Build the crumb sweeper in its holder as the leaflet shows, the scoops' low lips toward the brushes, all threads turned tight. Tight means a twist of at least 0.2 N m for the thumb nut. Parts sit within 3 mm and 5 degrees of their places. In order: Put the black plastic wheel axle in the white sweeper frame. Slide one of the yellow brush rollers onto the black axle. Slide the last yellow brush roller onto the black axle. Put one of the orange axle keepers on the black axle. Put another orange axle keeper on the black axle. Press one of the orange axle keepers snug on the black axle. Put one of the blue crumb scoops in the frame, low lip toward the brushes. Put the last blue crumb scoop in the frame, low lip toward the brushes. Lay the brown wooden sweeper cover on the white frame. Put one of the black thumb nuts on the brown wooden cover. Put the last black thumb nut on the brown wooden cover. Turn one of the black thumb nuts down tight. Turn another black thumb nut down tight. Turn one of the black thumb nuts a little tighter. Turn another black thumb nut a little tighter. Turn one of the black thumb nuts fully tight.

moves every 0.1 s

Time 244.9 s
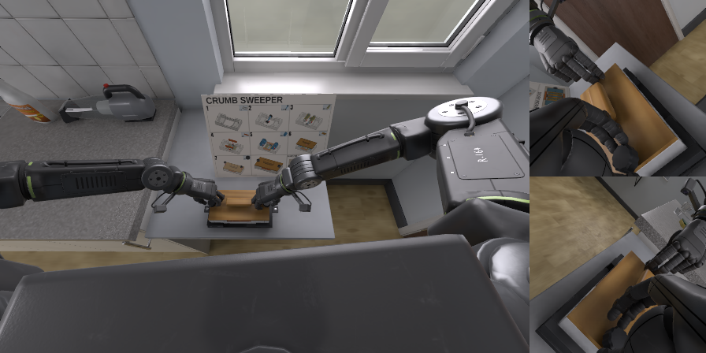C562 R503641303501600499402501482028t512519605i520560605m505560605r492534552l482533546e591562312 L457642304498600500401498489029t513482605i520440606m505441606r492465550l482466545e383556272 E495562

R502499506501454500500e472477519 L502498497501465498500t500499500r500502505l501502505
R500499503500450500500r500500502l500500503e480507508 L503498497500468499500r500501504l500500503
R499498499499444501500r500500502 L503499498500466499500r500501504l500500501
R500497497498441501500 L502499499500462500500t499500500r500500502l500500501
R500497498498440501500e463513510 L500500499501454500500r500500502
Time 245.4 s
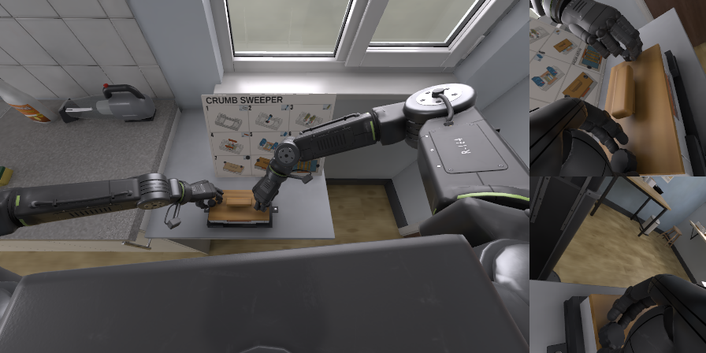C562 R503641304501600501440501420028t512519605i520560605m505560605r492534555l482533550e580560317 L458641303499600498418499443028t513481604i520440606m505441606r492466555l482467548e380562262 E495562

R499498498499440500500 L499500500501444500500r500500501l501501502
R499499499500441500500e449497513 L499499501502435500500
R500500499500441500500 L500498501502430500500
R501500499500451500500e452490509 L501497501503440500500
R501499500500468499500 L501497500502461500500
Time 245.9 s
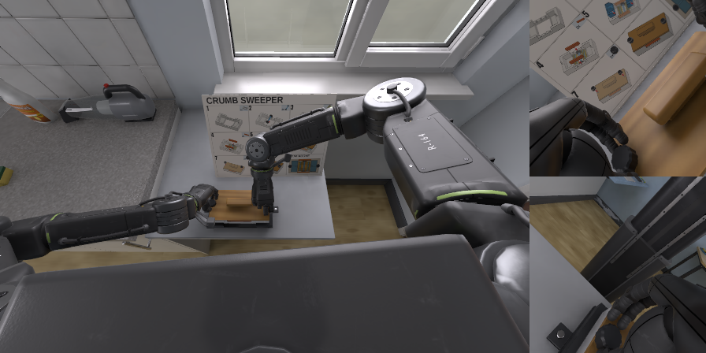C562 R503641304499600500514500401028t512519605i520560605m505560605r492534555l482533550e562561321 L458641304501600499489499401028t512481605i520440606m505441606r492466556l482467550e384577258 E495562

hold
hold
hold
R501500499
Rt500504500i499498500m500498500 Lt500497500i500504500m500504500
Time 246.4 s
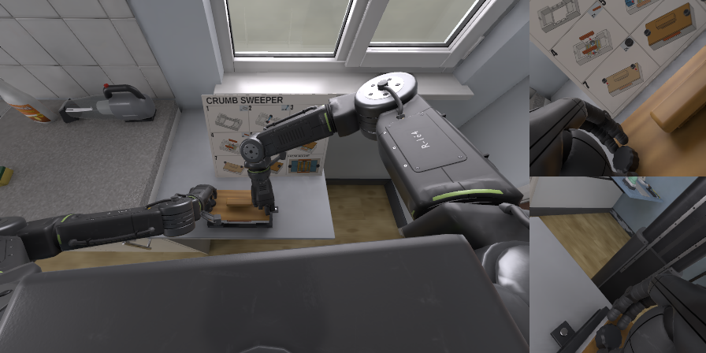C562 R503641304500600500522500402028t512519605i520560605m505560605r492534555l482533550e558559322 L458641304500600500498500400028t512481605i520440606m505441606r492466556l482467550e386581258 E495562

R501500499500501500500t500506500i499496500m500496500 L501500499500501500500t500495500i500506500m500506500
R501500499500503500500 L501500499500503500500t500495500i500506500
R501500499500506501500t500500499i500496500m500496500 L501500499500506501500t500495500i500506500m500501500
R501501498500511501500t500499499i500496500m500496500 L502501498501511501500t500497499i499502499m500503499
R502501498500527500500i500496500m500496500 L502501498501524501500t501492498i499504499m500505498r500500498l500500499
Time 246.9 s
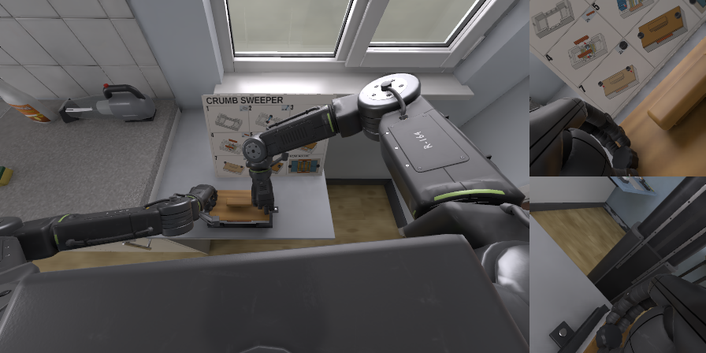C562 R503641304500600500513500401022t512520604i520554605m505555605r492534555l482533550e559559321 L458641304500600500490500401021t513478605i520445606m505444606r492466556l482467550e385580258 E495562

R501502499500545500500t501504500i500501500m501500500e535501495 L501502499500538500500t501491497i499504498l500500498e486473496
R502501499500558500500t501510498i500500499m500499499r500500499 L501501499500545500500t500491498m500506498r500500497
R502501500500563500500t502514497i500498499m500498498r500500497l501500498 L501500499500546500500t500491497i499504498m500507497l501500498
R502500499500563501500t502514497i499496499m500496498e545491489 L501499499500543499500t499490497i499504499r500500498l501500498
R502499498500561501500t504512497i499495499m500495498 L501500499500540499500t499489497r500500498
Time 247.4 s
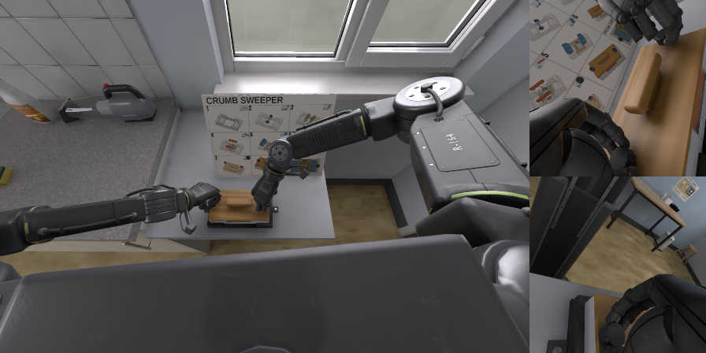C562 R503642304501600501438502422019t511524604i520555605m505555605r492534553l482533548e575559319 L458642303499600500435499424018t514476604i519447605m505445605r492466552l483467547e380570257 E495562

R501499498500555501500r500500498l501500498e529486492 L501499499500537499500r500500498l500500498
R501499498500547501500t504510498r500500498e525495491 L501499499500535499500t499489497r500500498l500500498
R501499497499538502500r500500498l500500498e525508488 L501499500500534500500
R501499497499532502500r500500498l500500498e524516486 L501499500500535500500t499493499i500502500m500504499r500500498l500499498
R501499497500528501500 L501499500500538500500t499492498e511479531
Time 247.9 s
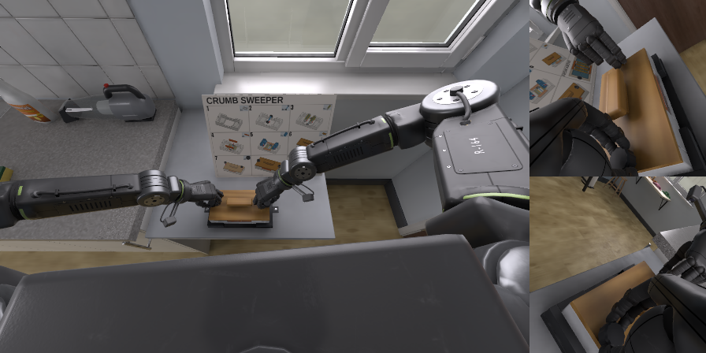C562 R503642304501600500404501471019t511523604i520555605m505555605r492534550l482533545e586557315 L458642303500600500406500465018t513477604i519447605m505445605r492467549l482467544e381560265 E495562

R501499498500526500500r500500498l500500498 L500500501500541501500t499490497m500505498r500499498
R501499498501526500500 L501500500500547500500t499489497i500503499l500499499
R501500498501528501500 L502499500500552499500t498489497m500506498
R501500498501532501500 L503499499499555499500t497490497i500505498r499499499
R501500498500537500500t505510497r500501499l500501499 L503499499499556499500l500499499e525508533
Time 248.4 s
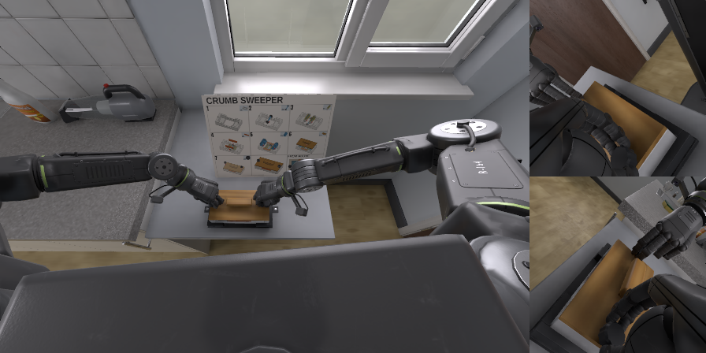C562 R503642304501600499401501510019t511524604i520555605m505555605r492533549l482533544e595570307 L458642304500600501405499532018t514477604i520447605m505446605r492465548l482466543e386558275 E495562

R501500498500545500500 L503499499499557499500
R501500498501553500500e501548470 L503499499500557500500i499503499r500499499
R502499498501560500500e489547475 L503499499500557500500e536501537
R502499498502561501500t505510498i499494498r499501499l500501500 L503499499500554500500
R501499498502546501500e480533488 L503499499499540501500
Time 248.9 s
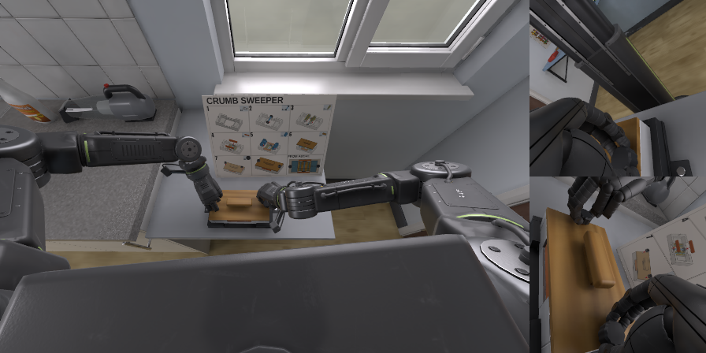C562 R504642304501600498434502575019t513524604i520555605m505555605r492535547l482534543e595588296 L458642304502600501455500590018t514477604i520447605m505446605r492464547l482465542e398559289 E495562

hold
R501499498 Lt495489497m500504499
hold
hold
L503499498
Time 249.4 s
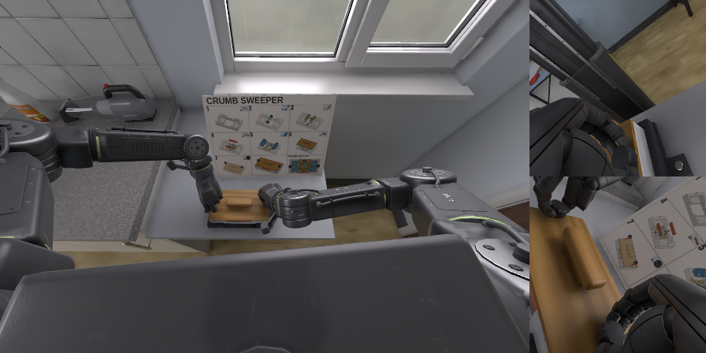C562 R504642304500600500446501584019t513524604i519556605m505555605r491535547l482535543e592592294 L458642304501600500467500594018t514477604i520447605m505446605r492464547l482465542e401559292 E495562

L501499499500500500500
Rt502509498r500501500
hold
hold
L501499499
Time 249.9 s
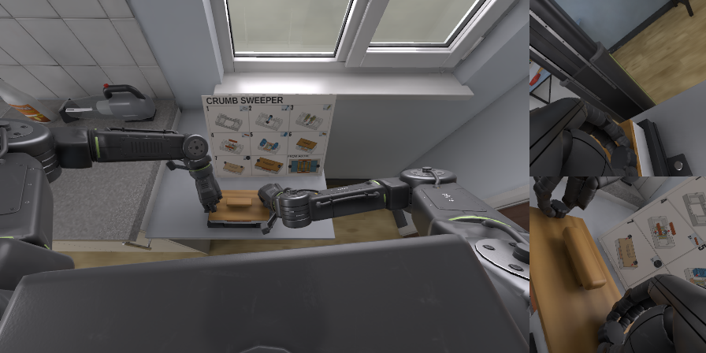C562 R504642304500600500446501584019t513524604i520556605m505555605r491536547l482535543e592592294 L457642304501600500467501594018t513476604i520446605m505445606r492464547l482465542e401559292 E495562

hold
Lt496490497m500506497
hold
hold
Rt501504499i500496499m500497499 L503499498t498495499i500502500m500504499
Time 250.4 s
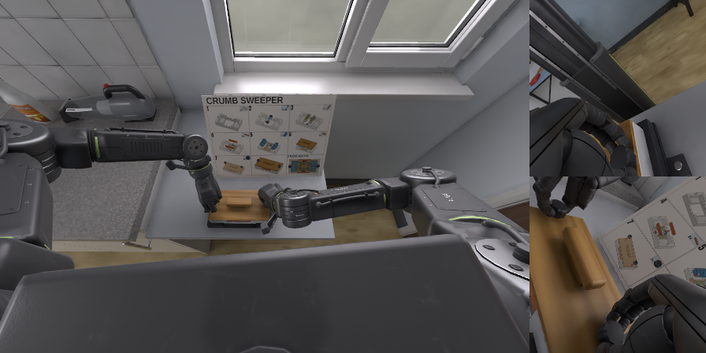C562 R503642304500600500446501584019t513524604i520556605m505555605r491536547l482535543e592592294 L457642304501600500467501594018t512476604i520446605m505444605r492464547l482465542e401559292 E495562

R501499499500497500500t500501500i500500501m500499500 L504499498501498501500t501500500i500499500m500500501
R501498499500491500500t500499500i500501500m500501500 L504498497501491501500t500501500m500499500
R501498499500482500500t500498500i500502500m500502500 L504498498500481501500t500501500i500498500m500498500
R501498499500468500500t500498500i500502500m500502500 L502498498500464500500t499501500i500498500m500497500e479499481
R500499498500455500500t500498500i500502500m500502500 L501499498500448500500t499501500i500498500
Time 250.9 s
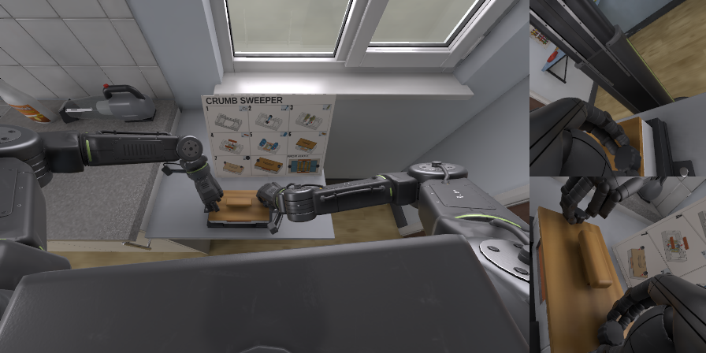C562 R503642304501600500428501569024t513522604i520559606m505558605r491536547l482535543e594589296 L458642304500600500444500583024t513480604i520444605m505442606r492464547l482465542e397559289 E495562

R500499499500447500500m500502500e513454523 L500499498500436500500t499501499
R500499498499444501500 L499499498500431500500
R500498499499444501500i500499500 L499499498500431499500e470491462
R500498500499446501500t500499500r500499501l500500501 L499499498500435499500e475495464
R501498501499449501500m500499500 L501499498500446498500i500499500m500499500r500501502l500501501
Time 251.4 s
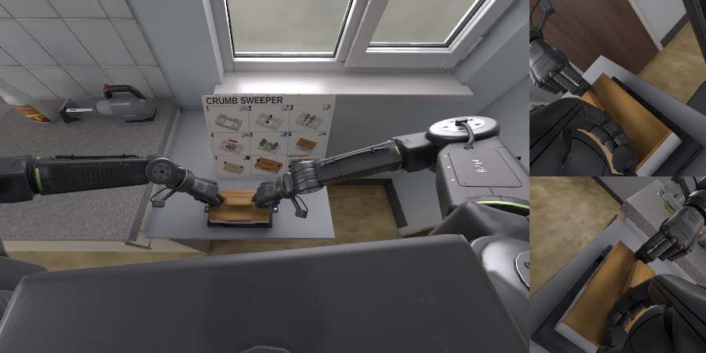C562 R503642303501600500400501497026t513521604i520559606m505560605r491535548l481535543e594569308 L457642304498600500400498504026t512480603i520443605m505441606r492464547l482465542e385556275 E495562

R502498504500453500500t500499500r500500501e461443536 L502498498501457498500t501500501r500501505l500502504
R502499506501454500500t500499500i500501500r500499505l501498503e471475520 L502498498501465498500i499498500r500501504l500501503
R501499503500450500500l500499503e481505508 L502498498501468499500l501501505
R500498499499445501500t500499500m500501500r500499503 L502499498500466500500r500502503
R499497497498441501500r500500502l500500501e473519507 L502499498500462500500l500501503
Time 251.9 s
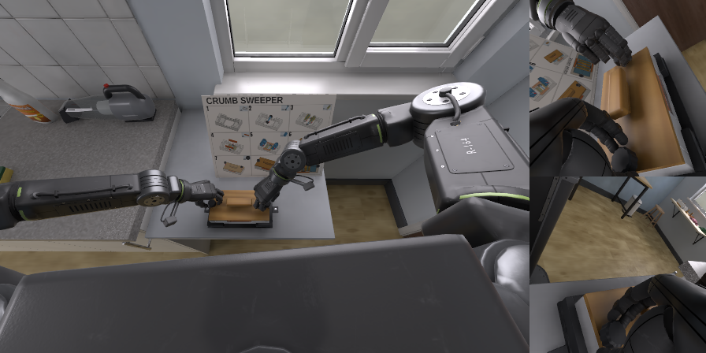C562 R504642304502600501426502433027t513520604i520560606m505560605r491534552l481534547e583559316 L458642303499600499411499454028t513480604i520441605m505440606r492467552l482467548e380560264 E495562

R499497497498440501500r500500502l501500501 L501500499500455500500t500501500r500501503l500501502
R499498498499440501500l501500501e456507512 L500500500501445500500l500500502
R499499499499441500500r500500502l500500501e451500512 L500499501502436500500
R500500499500441500500l500500501e446493512 L500498501503430500500r500499501
R501500499500450499500l500500501e453490509 L501497501503438500500
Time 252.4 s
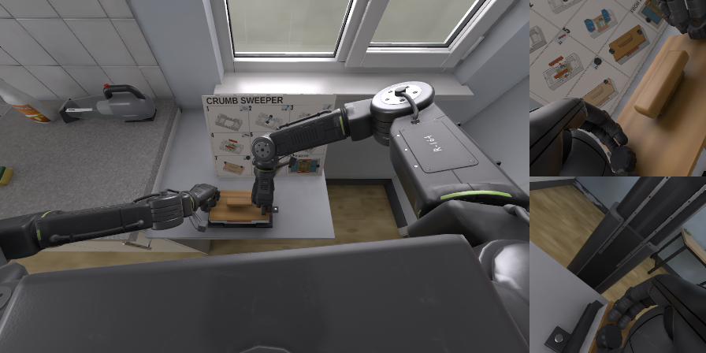C562 R503642304499600500501500400028t513519605i520560606m505560605r491534555l482533548e566562320 L458642303499600499472499404029t513481604i519440605m505440606r492467555l482467550e382574257 E495562

R501500499500467499500l500500501 L501498500502459500500
Rt499500500
hold
R502499500501498500500l501500501
hold
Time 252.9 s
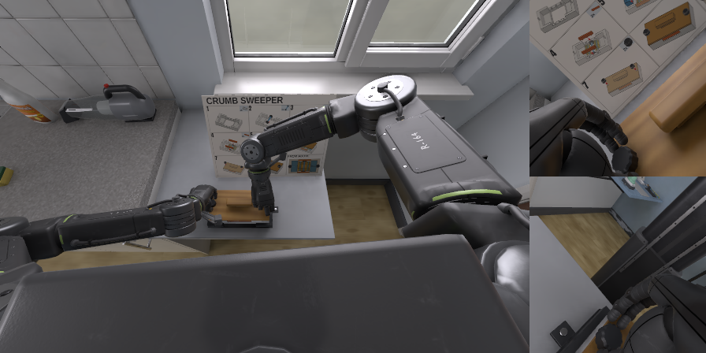C562 R503641304500600500521500402028t512519605i520560606m505560605r491534555l482533549e558560321 L458642304500600500498500400029t513481604i519440605m505440606r492466555l482467550e386581259 E495562

R501500499
R501500499t500503500i500497500m500498500l500499501 Lt500498500i500502500m500503499
R501500499500501500500t500505500i500494500m500495500 Lt500495500i500504500m500506499
R501500499500502500500t500505500 L501499499500502500500i500504500
R501500499500506500500t501500500i500494500m500495500 L501499499500505500500t500496500i500504500m500505500
R501500499500511500500t500499500i500494500m500495500 L500499499500510500500t500501500i500504500m500499500
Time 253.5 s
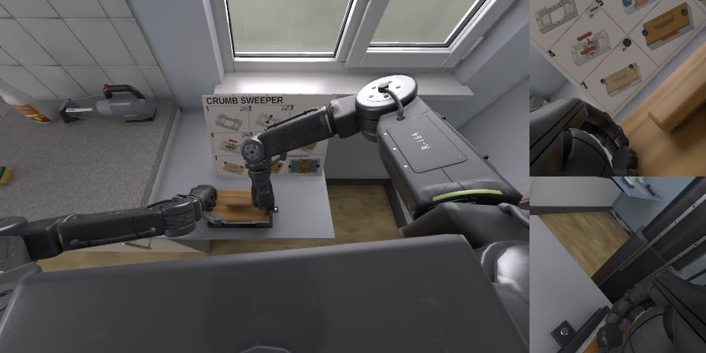C562 R503642304500600500519500402021t512521605i520554606m505555605r491534555l482532551e559560321 L458642304500600500496500400022t513478605i520444605m505444605r492466555l482467550e386581258 E495562

R501500499500526500500i500499500m500495500e519500498 L500500499500523500500i500505500
R500501499500543500500t500505499i500498499m500499499 L500501499500536500500t500496499i500501500m500502499
R501501500500556500500t501511498i499497499m500498499r500500499l500501498e543498493 L501501498500544500500t500491498i500503499m500505499r500500499l500500498
R501501500500562500500t502515496i499495498m500496497r500500497l501500498 L500500498500546499500t501486497i499505498m500508498r500500497
R501500500500563500500t503514496i499494498e544491490 L500499499500543499500t500488497l501500498
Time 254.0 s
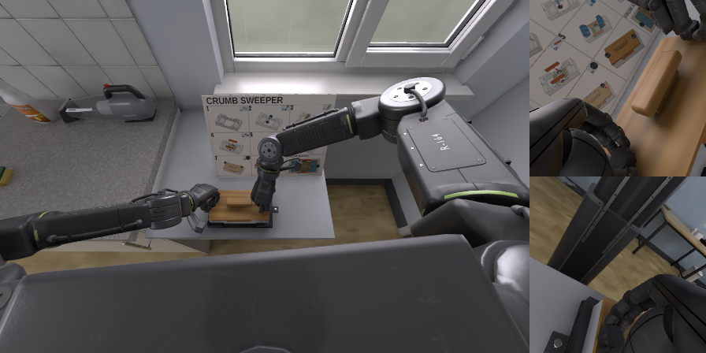C562 R503642304501600501463501407019t511522604i520552606m505554605r492534554l482533549e571560320 L458642303499600500452499413018t513476604i520446605m505445605r492466554l482467549e381572256 E495562

R501500499500562501500t503514497i499493498m500493498l501500498 L500499499500540499500i499505498l501500498
R501499499500556501500t503512497r500500498e531488491 L500499500500537499500m500508497r500500498
R502499499500548501500m499492498r500500498l501500498e525494491 L501499500500536499500r500500498l500500498
R501499498500540501500r500500498l500500498e525504489 L501498500500535499500r500500498l500500498e504472528
R501499498500533502500 L501498500500536500500
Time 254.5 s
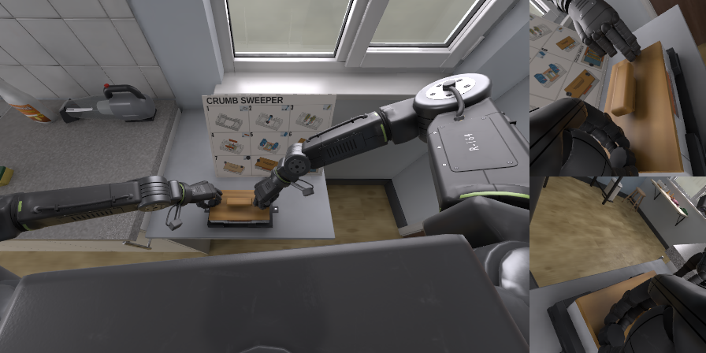C562 R503642304502600500409502458018t512523604i520553606m505555606r492534551l483533546e584556316 L458642303500600500413500450018t514476604i519447605m505445605r492466551l482467546e380563262 E495562

R501499498500529501500m500492497r500500498l500500498 L500499500501538501500t499491498i500503500m500507498r500500498l500500498e510477531
R502499498500527501500 L500499501501541501500t499489497i500504499
R502500498500527500500 L501499500500546500500r500499498l500499498
R502500499500528500500r500501498l500501499 L501499499499551499500t498490497
R502500499501531500500 L502498499499555499500m500508497
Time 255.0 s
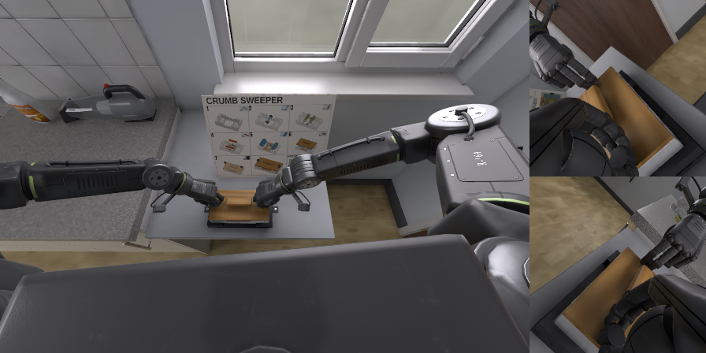C562 R503642304501600499400501496018t511523604i520552606m505555606r492534549l482533544e593566309 L457642304499600501400499508017t514475604i520446605m505445606r492466548l482466544e384557273 E495562

R502500499501536500500 L503498499499556499500
R502500499501545500500 L503499498499557499500r499499499l500499499e528509534
R502500499501553500500r500501499l500501499 L503499498500557500500
R502500499501560500500e491548473 L502499498500557500500e534499539
R503499499501561500500 L502499499500555501500
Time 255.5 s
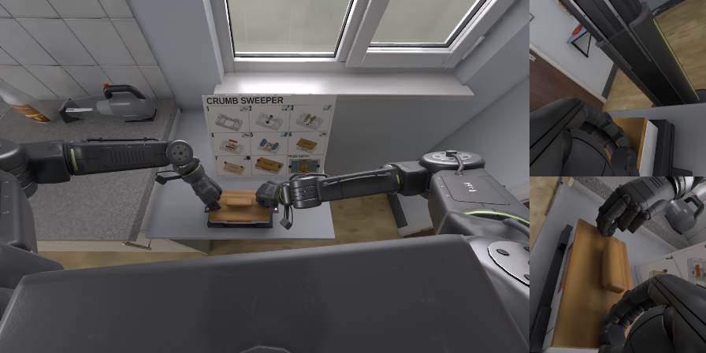C562 R503642304501600498417502556018t512523604i520552606m505555606r492535547l482535543e597584297 L458642303501600501436500577018t514477604i520447605m505446605r491465547l482465543e394560285 E495562

R502499499501547501500e480533488 L502499499499541501500
Lt497488497i499503500m500506498r500499500
L502499499
R502499498501504500500 L502499499500503501500
hold
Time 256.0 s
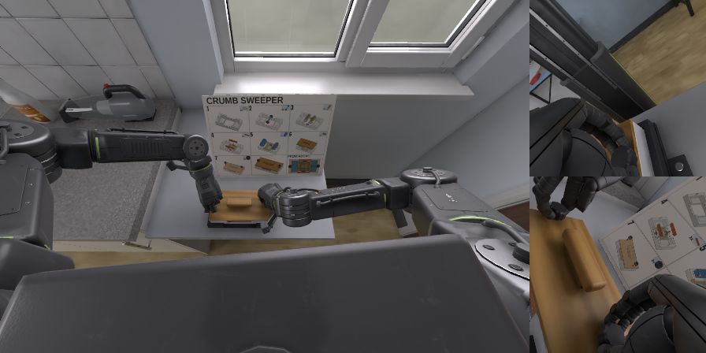C562 R503642304499600499446500584018t513523604i521553606m505555606r492535547l482535543e592592294 L458642303501600500467501594018t515476604i520446606m505445605r491464547l482465543e401559292 E495562

hold
Rt503511497i498491497r499501500 Lt496489497i499504498m500507497
L501499499500500500500
hold
hold
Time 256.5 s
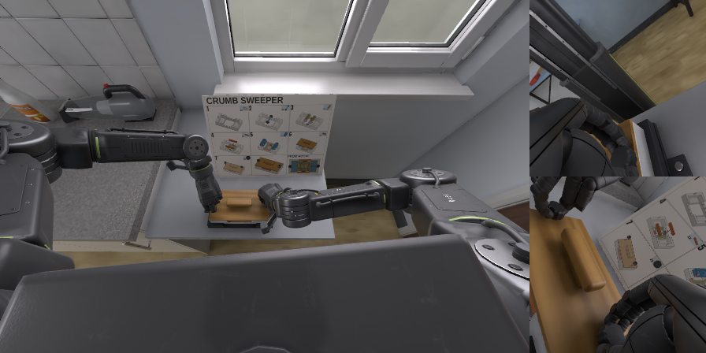C562 R503642304499600500447500585018t513523604i520553606m505555606r491536547l482535543e592593294 L457642304501600499467501594018t514476604i520446605m506445605r491464547l482465543e401559292 E495562

hold
R502499498500499499500t501507499i499494499m500494498 L503499498500499501500t497493498i500503499m499505498
R502499498500497499500t500502500i500499500m500499500 L503498498501497501500t499498500i500501500m500501500
R502498498500490500500t500499500i500501500m500501500 L503498498501491501500t500501500i500499500m500499500
R502498498500482500500t500499500i500501500m500501500 L503498498501482501500t500501500i500498500m500498500
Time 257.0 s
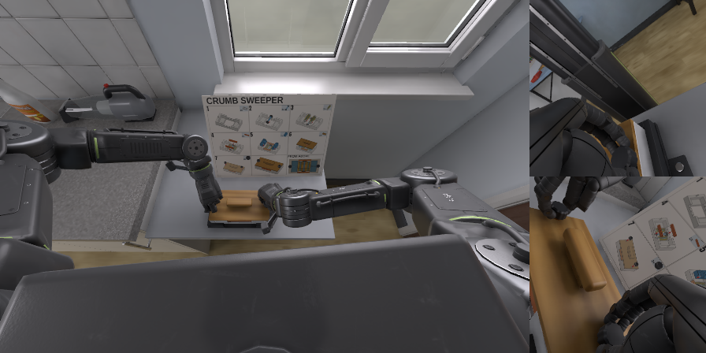C562 R503642304500600500444500583020t513522605i521554606m505556606r491536547l482535543e592592294 L458642303501600500464500593020t514477605i520446605m506444606r491464547l482465543e400559291 E495562

R501498499500467500500t500498499i500502499m500502499 L502498498500465501500t500502500i500498500m500498500e479499481
R501499499500455500500t500497499i500502499m500502499 L501499499500448500500t500502500i500497500m500497500
R501499499500447500500t500497500i499503500m500504500e512454523 L500499499500436500500t500502499e465496463
R500499498500444500500t500498500i499503500m500503500 L499499499500431499500t500501499
R500498499499444501500 L499499498500432499500
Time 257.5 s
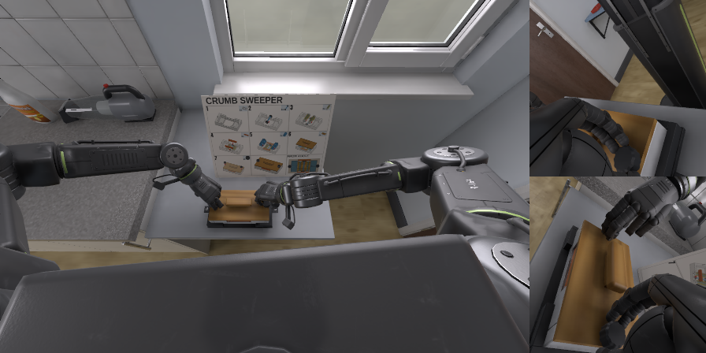C562 R503642303501600500407501536028t513519604i520558606m505560606r491536547l482535543e597578301 L458642304499600500413499548027t514481604i520442605m506441606r491464547l482465543e389558280 E495562

R500498500499446501500i500502500r500500501l500499502 L500499498500435499500m500499500r500500501l500500501
R501498501499449501500i500501500m500499500r500498505l500499503 L501499498500445499500t499500500i500499500l500501503e482496472
R502499504500453500500t499500501r500499503l501498504e459443537 L502498498501456498500r500502505l501503504
R502499506501454500500r500498505l501499504e471474521 L502498498501464498500r500501503l501502504
R501498504500450500500r500499504l500500503e479504509 L502498498501467499500i500499500r500503504l500500502
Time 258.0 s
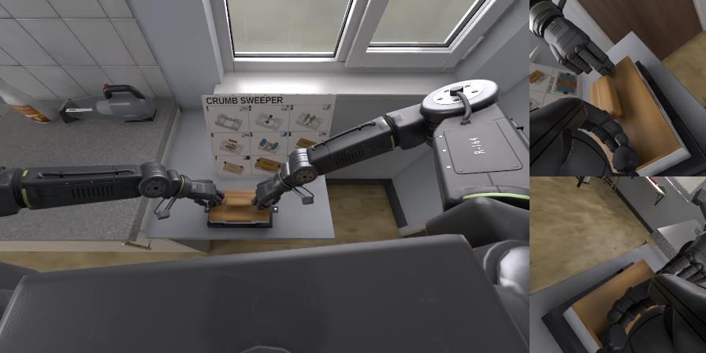C562 R504642304502600501406502465028t513519605i520560606m505560605r491535551l482533547e586557315 L458642304499600500403499475028t513481604i520441605m506440606r492466551l482467546e382557268 E495562

R499497499499445501500e479519505 L502499498500466499500r500502503l500500501
R500497497498441501500l500500501 L502499498500462500500r500501503l500500501
R499498497498440501500r500500501l501500501 L501500499500455500500
R499499498499441501500e455508512 L500500500501445500500l500500501
R499499499499441500500r500500501e450499513 L499499501502436500500r500499501l500500501
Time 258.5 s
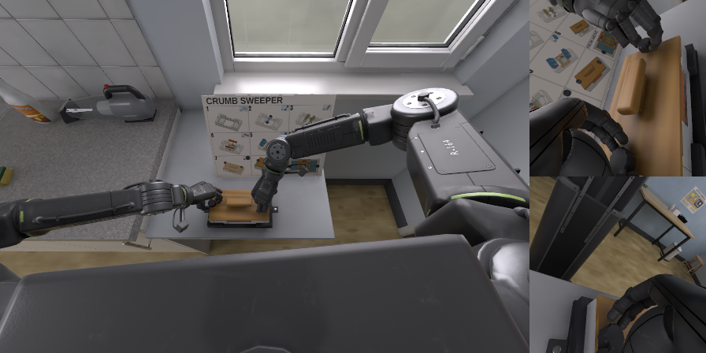C562 R503642304500600500460500408028t513519605i520560606m505560605r491534555l482533549e574563318 L458642303499600498432498427029t513481604i520440605m506440606r492467554l482467548e380568258 E495562

R500499500500441500500l500500501e447494512 L500498501502431500500l500500501
R501499500500449499500e453490509 L501497501503439500500r500499501l501500501
R501500500501467499500 L501497500502459500500r500500501l501500501
R502500500501484499500
hold
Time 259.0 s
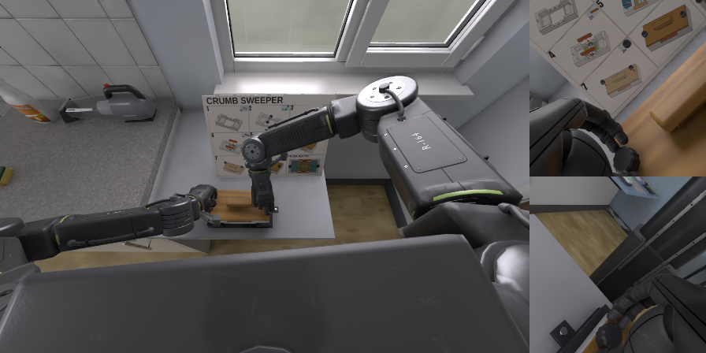C562 R503642304500600500520500402028t513519605i520560606m505560605r491534555l482533550e559560321 L458641304501600500497500400029t513481604i520440605m506440606r492466556l482467550e386581258 E495562

hold
R501499499
Rt500504500i500496500m500497500 Lt500499500i500502500m500503499
Rt500507500i500493500m500495500 L501500499500501500500t500496500i500504500m500506499
R501500499500502500500m500495500 L501500499500502500500i500504500
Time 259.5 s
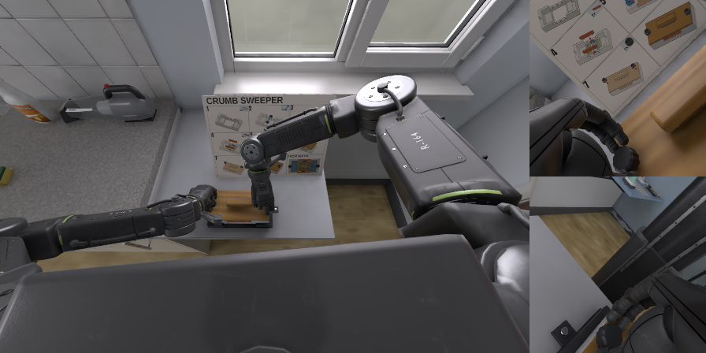C562 R503642304500600500521500402024t513521605i520557606m505557606r491534555l482533550e558560321 L458641304500600500498500400026t513480604i520442605m506442605r492466556l482467550e386581258 E495562

R501500499500505500500t500501500i500493500m500495500 L501500499500505501500i500504500m500505500
R501500498500510500500t500500499i500498499m500494499 L501501498500510501500t500502500i500504500m500499500
R501501498500526500500t501508498i499496499m500498499e519501498 L502501498500523501500i500505500
R501501499500543500500t501514497i499495498m500498498r500500498l501500498 L501502498500537500500t500497500i499501500m500502499
R501501499500556500500t502518495i499494498m500497498e544498493 L501501499500545500500t500492499i499503499m500506499r500500498l500500499
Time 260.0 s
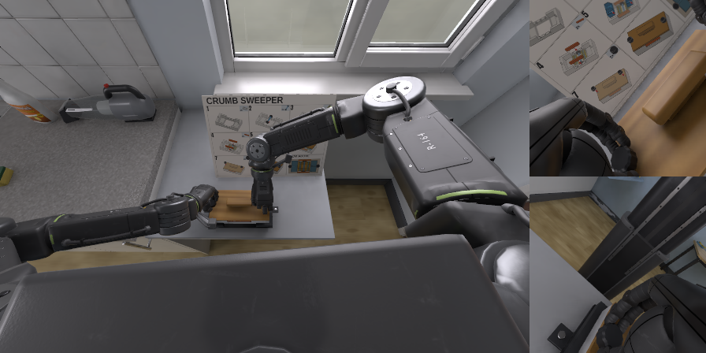C562 R503642304501600501496501400019t512521605i520553606m505554605r491534555l482533550e564560321 L458642303499600500476499403023t513480604i520446606m506443605r492466556l482467550e384578257 E495562

R501500499500562501500i499493498m500495498r500500497 L500500499500546499500t501487497i499504498m499508498l500500498
R501500498500563501500t503516496l501500498e545492489 L500499499500543499500i499505498r500500497e491471505
R501500498500562501500t503515496r500500498 L500499499500540499500i499505499m500507498l501500498
R501500499500556501500t504515496r500500498l500500498 L500499499501537499500t499490498r500500498l501500498
R501500499500548501500e521488494 L501499499500536499500r500500498
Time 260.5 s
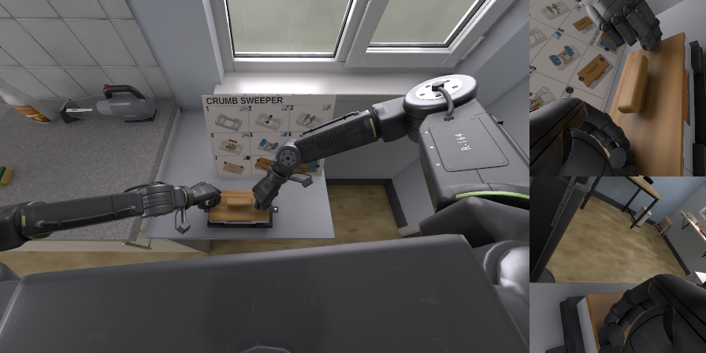C562 R503642304502600501422502438018t511523605i521553605m505555605r491533552l483533547e580556318 L458643303499600500425499434018t514476604i519447605m505445605r492467553l483467547e380567259 E495562

R501500499499539501500m500494498r500500498l500500498e520500492 L501499499500535499500r500500498l500500498
R500499498499533502500e523515487 L500499500500536500500t500492498i500503499r500500498l500500498
R501500498500528501500r500500498l500501498 L500499500500538500500t500494498i500502499m500506498r500500498e510477531
R501500498500526501500 L500499501500541501500t500493498r500500498l500499498
R501500498501526500500 L501499500500546500500t499491498i500503499r500499498
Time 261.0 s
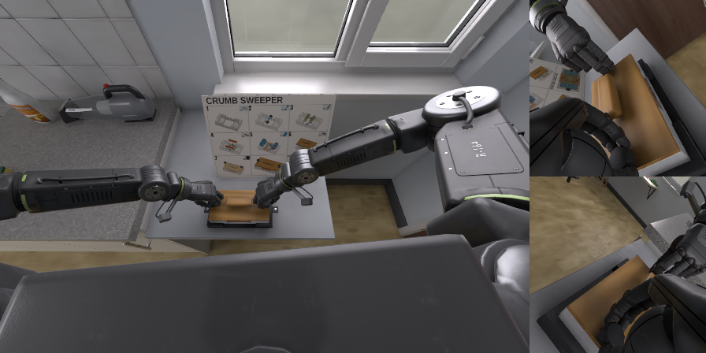C562 R503642304501600499402500481018t511523604i521553606m505555605r492533549l482534544e589560313 L457642303499600500402499481018t514477604i520447605m506445605r492467550l482467544e382557269 E495562

R500500498501528500500t505514497r500501499l500501499 L501499500500551499500t498490498i499504499m499507498
R500500499501532500500 L502499499500555499500t498490497i499505499l500499499
R501500499501537500500 L502499499499556499500m500507497r500499499
R501500499501544500500 L502499498499557499500e528506535
R501500499501552500500t505514496m499493497r500501499l500500499 L502499499499557500500t498489497i500503499
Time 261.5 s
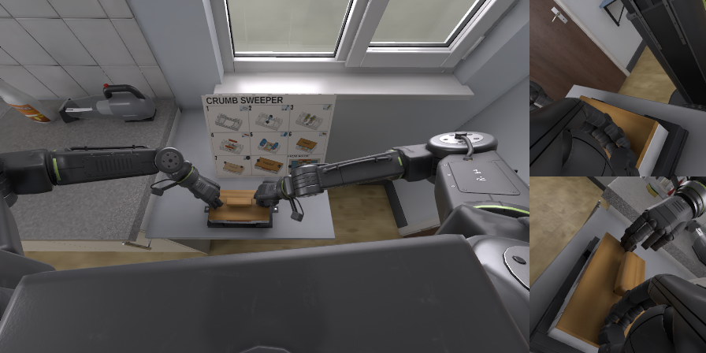C562 R503642304501600499404501527017t512524605i520553606m505555605r492534548l482535543e597576302 L458642303500600501415500553018t514477604i520448605m505446605r492465548l482465543e389559280 E495562

R502500499501559500500e491548473 L502499499499557500500e535500538
R502500499501561501500e480546479 L503499499500555500500m500505498r499499499
R502499499502547501500 L503499498500541500500
R501499499502528501500t503512496i498491497r500501499 L503499498500524501500
L502499499
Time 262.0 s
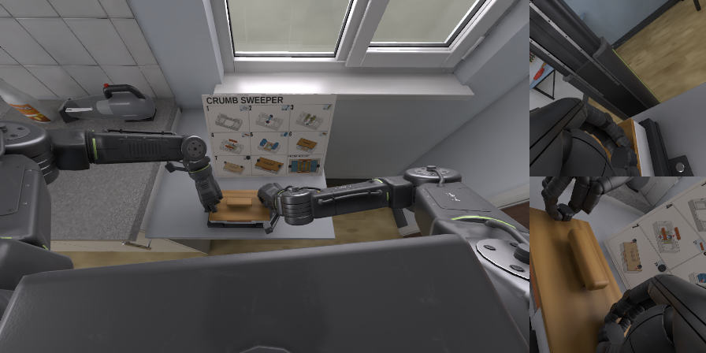C562 R503642304499600499443500582017t514524605i521554606m504555605r492535547l481535543e593592294 L458642303502600500465500594018t515477604i520447605m506446605r491464547l482465543e400559292 E495562

R501500499 Lt496489497r500499500
hold
Rt501509498i499494498m501495499
L501499499500500500500
hold
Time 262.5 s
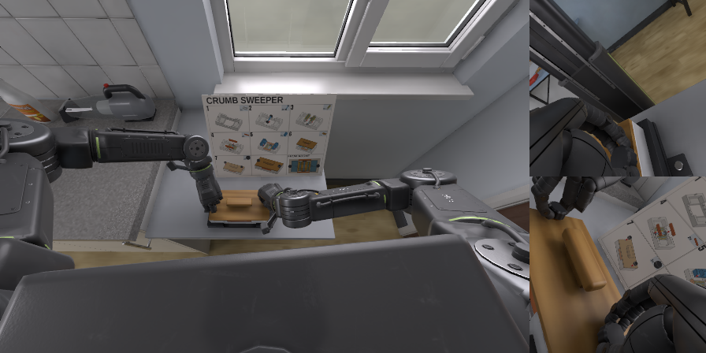C562 R503642304500600500446500584018t514524605i520554605m505555605r492536547l481535542e592593294 L458642304501600500468500595018t514477604i520447605m506446605r491464547l482465543e401559292 E495562

hold
hold
R501499498500499500500t500506499i499496499m500497499 L503499499500499501500t497493498i499502499m499504498
R501499498500497500500t500501500i500499500m500499500 L503498498500497501500t499498500i500501500m500501500
R501498499500490500500t500499500i500501500m500501500 L503498498500491501500t500501500i500499500m500499500
